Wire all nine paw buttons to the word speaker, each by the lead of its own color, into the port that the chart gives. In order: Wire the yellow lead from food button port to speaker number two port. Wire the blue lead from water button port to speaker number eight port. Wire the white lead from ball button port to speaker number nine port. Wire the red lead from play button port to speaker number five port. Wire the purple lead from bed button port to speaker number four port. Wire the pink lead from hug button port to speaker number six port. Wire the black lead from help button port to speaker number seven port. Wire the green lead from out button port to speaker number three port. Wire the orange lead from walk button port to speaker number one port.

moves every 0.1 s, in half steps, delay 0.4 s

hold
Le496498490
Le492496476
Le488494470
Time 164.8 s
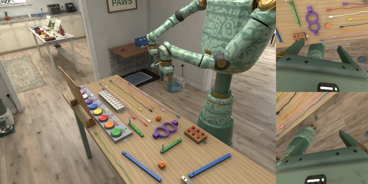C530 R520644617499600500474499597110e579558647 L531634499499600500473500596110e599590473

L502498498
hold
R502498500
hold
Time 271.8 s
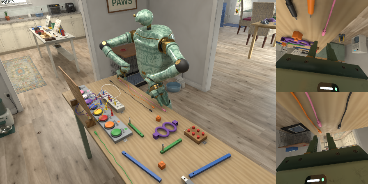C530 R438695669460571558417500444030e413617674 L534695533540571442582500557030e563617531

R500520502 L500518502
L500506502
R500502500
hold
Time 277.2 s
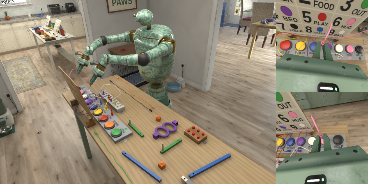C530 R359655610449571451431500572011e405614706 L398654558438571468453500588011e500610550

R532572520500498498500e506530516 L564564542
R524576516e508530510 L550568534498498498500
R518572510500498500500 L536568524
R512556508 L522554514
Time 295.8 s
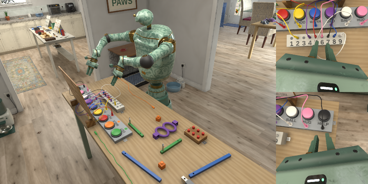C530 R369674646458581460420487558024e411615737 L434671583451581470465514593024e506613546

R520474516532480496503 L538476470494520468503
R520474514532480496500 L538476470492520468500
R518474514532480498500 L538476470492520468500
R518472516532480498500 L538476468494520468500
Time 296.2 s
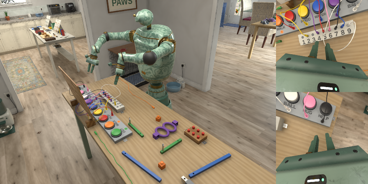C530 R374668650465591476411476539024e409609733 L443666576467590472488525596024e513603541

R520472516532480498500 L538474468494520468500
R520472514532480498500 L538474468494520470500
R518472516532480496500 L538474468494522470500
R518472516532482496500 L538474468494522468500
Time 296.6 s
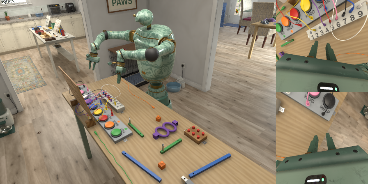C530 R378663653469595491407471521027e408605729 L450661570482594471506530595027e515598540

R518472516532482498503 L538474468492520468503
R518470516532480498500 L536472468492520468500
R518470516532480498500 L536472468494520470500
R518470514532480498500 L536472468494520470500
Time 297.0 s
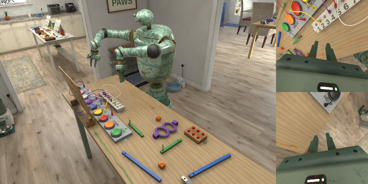C530 R383657656471595511404471497027e407598722 L459655562501595468531530590027e518592540

R518470514532480496500 L538472468492520468500
R518470516532480496500 L538472468492520468500
R518470516530482498500 L536472468492522470500
R518468514530482498500 L536470466494522470500
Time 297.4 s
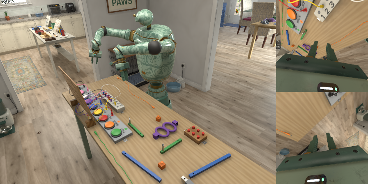C530 R386651660470592526406475479030e407593717 L466650556515592463549526583030e519588540

R516468514532480498503 L536470466494520468503
R516468514532480498500 L536470468492520470500
R516468514530482498500 L534472470492520470500e506468512
R514474512524486498500 L528476474494516474500e506472510
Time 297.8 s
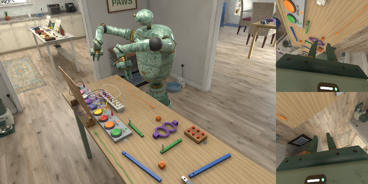C530 R390645663467585541410484461030e408586711 L474644549528584454567517572030e521582541

R510480508518490498500 L520480482496512482500e504476510
R506490504510494500500 L510490490498506490500
R502496502504498500500
hold
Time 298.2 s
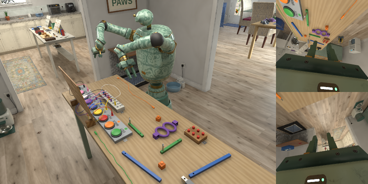C530 R393638665461574554416496445033e411578705 L482638542539574445579504561033e523576543

hold
R502500500
R500510500e506492492 L502508500e496492508
R500524500e512488486 L500524500e492490516
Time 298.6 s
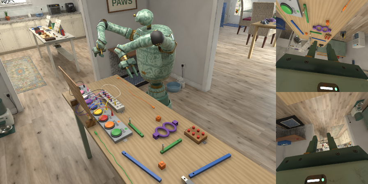C530 R394636666459571558419500442033e412575703 L483636540541571442582500558033e523573544

R498538500e512498482 L500538500e488498518
R498548498500500498500e510508482 L500548500e486510516
R500550500e506516482 L498548500e486516512
R502546500e504520486 L500546500e486520508
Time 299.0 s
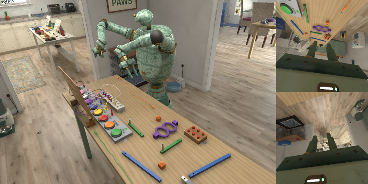C530 R394638666459571558419500442033e413574702 L483638540541571442582500558033e523573545

R502540500e502520488 L502540500e490520506
R500536500e502520490 L502536502e490520506
R500534500e502520490 L500534502e490520506
R500536502e504518490 L500536502e490520506
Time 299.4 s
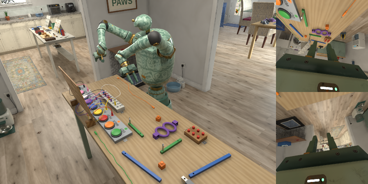C530 R394650666460571558419501442033e415577697 L483650539541570442582500557033e519576548

R502536502e506518488 L502536500e490520508
R502534502e508516488 L502534500e492518510
R504526502e512512490 L502526502e496512514
R502510502500500502500e516500492 L502510502e498500518
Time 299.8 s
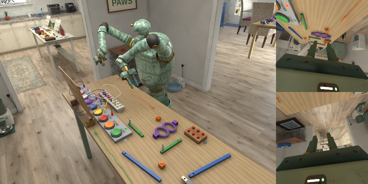C530 R393659666460571558419501442033e415581695 L483659539541571442582500557033e517580550

R502500502e514492494 L504500502e500492514
hold
L502500502
R500502500
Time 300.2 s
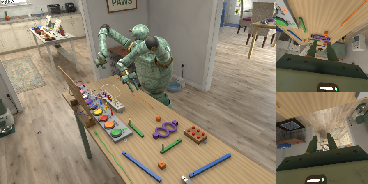C530 R394665666460571558419501442033e417583693 L483665539541571442582500557033e516583551

hold
B500501500
B500506500
B500513500
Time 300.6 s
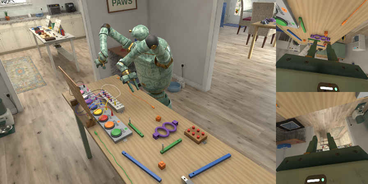C530 R394664666459571558419500442033e418582692 L484664540541571442582500557033e516582553

B500520500
B500526500
B500532500
B500537500
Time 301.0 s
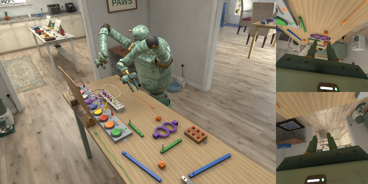C530 R395664664459571558419500442033e420582690 L485664538541570442582500557033e518582551

B500543500
B500548500
B500552500
B500556501
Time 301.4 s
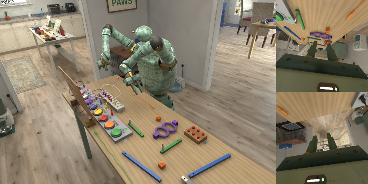C530 R403664653459571558419500442033e428582679 L493664526541570442582500557033e525582540

B500560501
B500562500
B500564500
B500565501
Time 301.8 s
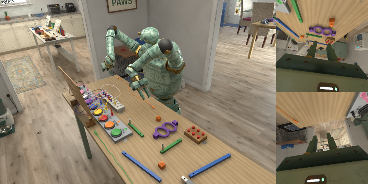C530 R416664634459571558419501442033e441582660 L506664508541571442582500557033e538582521

B500565500
B500566500
B500565501
B500562501
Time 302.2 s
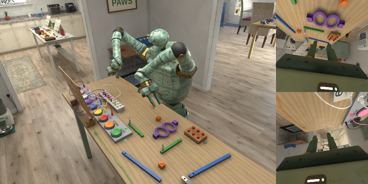C530 R430664614459571558419501442033e453582643 L520664488541571442582500557033e551582504

B500561500
B500559500
B500555500
B500550500
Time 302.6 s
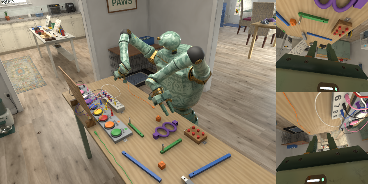C530 R449664587459570558419501441033e473582614 L539664461541571442582500558033e571582475

R500500502498500500500 B500546500
B500541500
B500536501
B500530501
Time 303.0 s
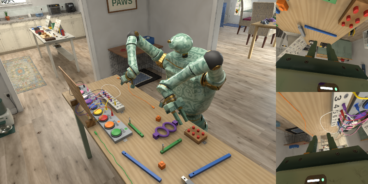C530 R462664570459570558419501442033e484582598 L552664443541571442582500558033e582582460

B500524500
B500517500
B500510500
B500505499
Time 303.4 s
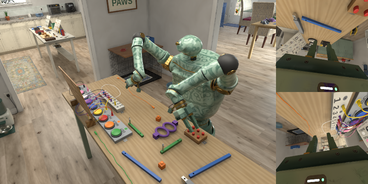C530 R472664555459571557419500441033e495582583 L562664429541571442582500558033e593582445

B500504493
B499508481
B499514468
B499520456
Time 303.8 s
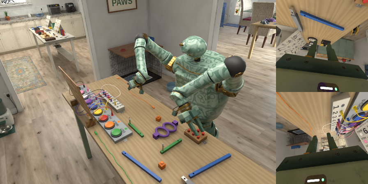C530 R475664550459571557419500441033e499582577 L565664424541571442582500558033e598582438

B500525445
B500529436
B500532430
B500533427
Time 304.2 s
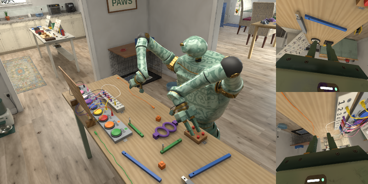C530 R479664558464571561414500449033e506582582 L557664424536571439587500550033e591582435

B500533426
B500533428
B500531433
B500527440
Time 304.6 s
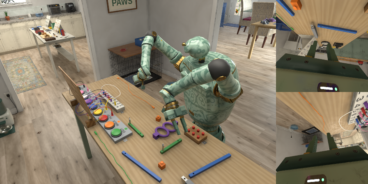C530 R491664574477571567405500468033e522582592 L540664427522571433595500531033e574582431

B499523448
B499518461
B500512474
B500506487
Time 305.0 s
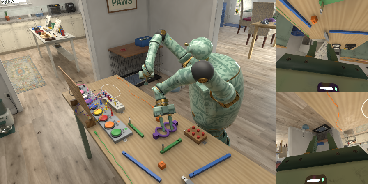C530 R503664586490571570401500486033e535582598 L524664433509571430599500513033e561582430

hold
hold
hold
hold
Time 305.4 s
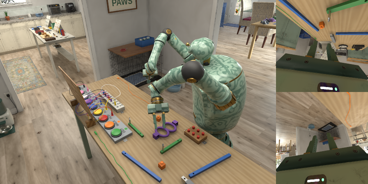C530 R512664592498571570400500497033e547582601 L516664437502571429600500502033e551582431

hold
hold
R508502514500504500500e500508518 L500504474500496500500e500518466
R514504528500510500500e502516538 L498512444500490500500e500540432
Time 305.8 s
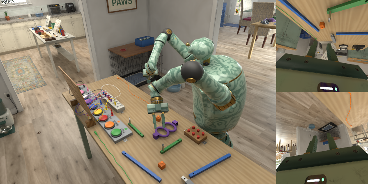C530 R512664592498571570400500497033e547582601 L516664437502571429600500502033e551582431

R518506538500514500500e504522548 L496518422500486500500e504558412
R522506544500516500500e508522552 L494520410500484500500e514570404
R526508548500516500500e512524552 L496522406500484500500e520574408
R526508548502516500500e514526550 L496520404498484500500e522574418
R524508548502518500500e514526550 L496520404498482500500e528570432
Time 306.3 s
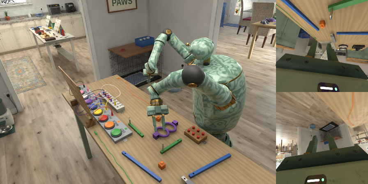C530 R513665595500571570400500500033e547584605 L516665432504571430600500506033e551586423

R522508548500518500500e518526548 L494522404498482502500e528556446
R522506548500516500500e520524544 L494520404498484502500e530552458
R524506548502516500500e522528546 L494520404498484500500e526556462
R524506546502516500500e524534548 L494520404498484500500
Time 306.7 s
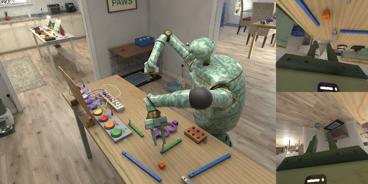C530 R519667607510571570401500514033e551591619 L514671408515571431598499520033e556606400

R522508546500516498500e526538548 L494522404498484502500
R522508548500516498500e528536544 L494522406500484502500
R524508548502516500500e530538542 L492524408500484502500
R524506546502516500500e532540540 L492530410498484502500e494544496
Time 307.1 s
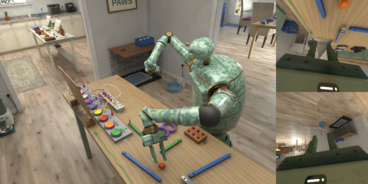C530 R524669617518571568404500527033e556598630 L513675387524571434594499534033e562617391

R522508546502518500500e532540538 L492538410498486500500
R522508546502518500500e532534532 L492546414498488502500
R522508546502516500500e532538530 L492550422498488502500
R518504538500512500500e530530524 L494542438498490502500
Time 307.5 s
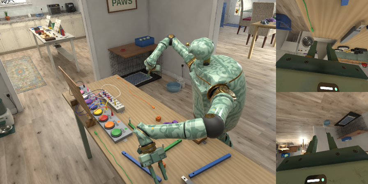C530 R528670627526571565407500537033e561604638 L512680369532571437589499545033e563623389

R514504528500510500500e520520514 L492532454498494502500
R508502514e508510506 L494518476
R502500504e502502502
Re500498500 L496498502
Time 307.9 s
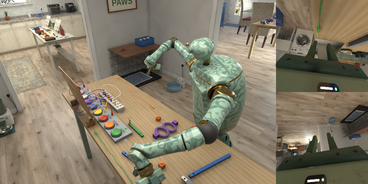C530 R533672637534571562413500549033e569613645 L510690350540570441583499555033e558632391

hold
L498500500500500502500
hold
hold
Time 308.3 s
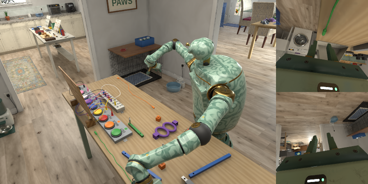C530 R535673641537571560415500552033e572616648 L510695343541570442581500558033e554636394

hold
hold
hold
R502498500 L500498500
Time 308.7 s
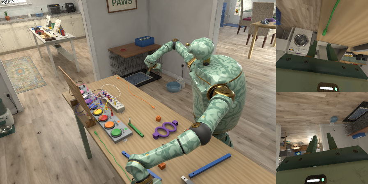C530 R535673641537571560415500552033e572616647 L509695343541571442582500558033e554636394

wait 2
R502500500
hold
L500504500500500500490
L502526500
L502546502502502500500
L502548502
L502536502500500500500
L502518500
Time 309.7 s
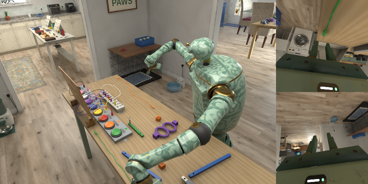C530 R535673641537571560415500552033e572615648 L509697343541571442582500558023e553637395

hold
hold
hold
L502500500500500500477
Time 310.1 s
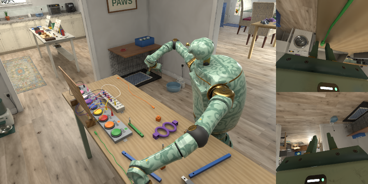C530 R535673640537571560415500552033e572615648 L509705344541571442582500557023e552641396

hold
hold
hold
hold
hold
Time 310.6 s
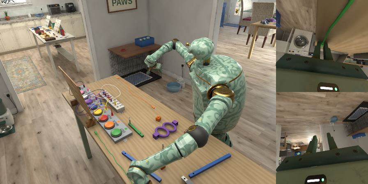C530 R535673641537571560415500552033e572615648 L509705344541571442582500557011e552642396

L498472506502500502500
L494446514502498506500
R502498500 L490436526506490514500
L490440534510484522500
L490446536512482528500
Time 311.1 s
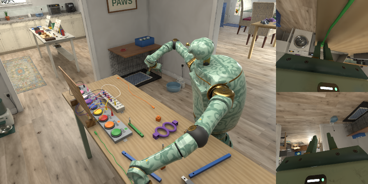C530 R535673641537571560415500552033e572615648 L509705344541571442582500557011e552641396

L490448538512482530500
L488450538512482528500
L488450538512482528500
L488452538514482528500
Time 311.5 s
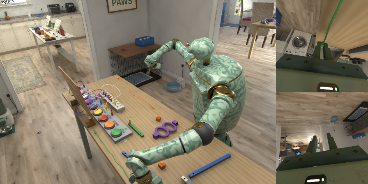C530 R535673640537571560415500552033e572615647 L507691350535579449577507563011e559632391

L490452536514482530500
L492454536512482530500
L494456536512482528500
L494460536512482528500
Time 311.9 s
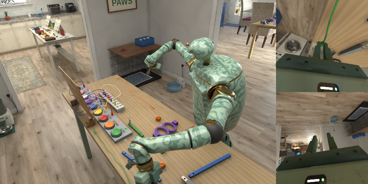C530 R535673640537571560415500552033e572615647 L505682357524588459567516573011e564628388

L496464536512482528500
L500466536514484528500
L502468534514484528500
L504472532512482528500
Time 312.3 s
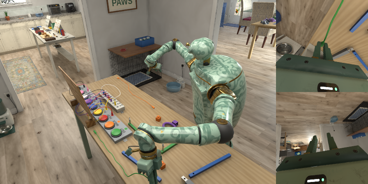C530 R535673640537571560415500552033e572615647 L503672365508595469552522582011e571625385

L504474532512482530500
L506478532512484530500
L510482532512484528500
L514486532512484528500
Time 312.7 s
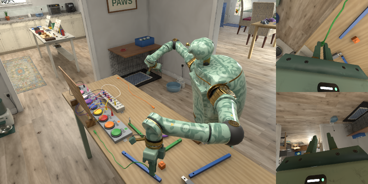C530 R535673640537571560415500552033e572615647 L503663374488597479534524591011e582626381

L514486532512484528500
L516490532514484528500
L518492530514484528500
L520492530512484528500
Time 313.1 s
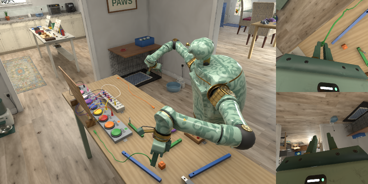C530 R535673640537571560415500552033e572615647 L504659380471594484518522596011e589629379

L518490530512484528500e548538504
L518490530512482530500
L518492528512484528500
L516492522510486524500
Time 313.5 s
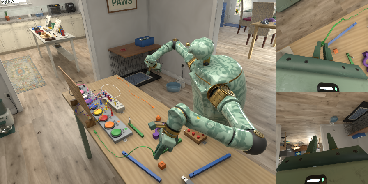C530 R535673640537571560415500552033e572615647 L508657387450586488500513599011e603636378

L512494518508490518500
L506496510
hold
L500500500500500500500
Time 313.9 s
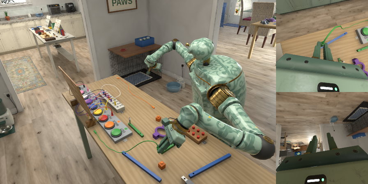C530 R535673640537571560415500552033e572616648 L512655393436576488487505599011e610643378

hold
hold
hold
hold
